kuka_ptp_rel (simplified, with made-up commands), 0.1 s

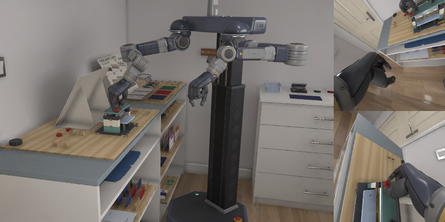R joints 14 79 -92 78 40 -77 57, 591 -37 144, 5 -25 -97, 99 17 0, 11, tips 15 28 124, 15 64 125, 6 45 62, -10 43 56, -22 41 51. L joints 97 88 -91 124 82 -54 9, 387 300 209, 0 0 -100, -94 34 0, 12, tips 15 -28 124, 15 -66 126, 6 -44 74, -10 -40 66, -22 -39 59. Torso joints 653. Base. Camera 1334 1346 569, -58 -77 -27, -80 60 1

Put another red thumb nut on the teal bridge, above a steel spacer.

R: PTP_REL {A1 -0.03, A2 0.00, A3 -0.01, A4 -0.07, A5 0.02, A6 0.03, A7 -0.02}
R: GRIP(0.0)
L: PTP_REL {A1 -0.04, A2 -0.01, A3 -0.01, A4 -0.05, A5 0.00, A6 0.00, A7 -0.01}
L: GRIP(12.4)
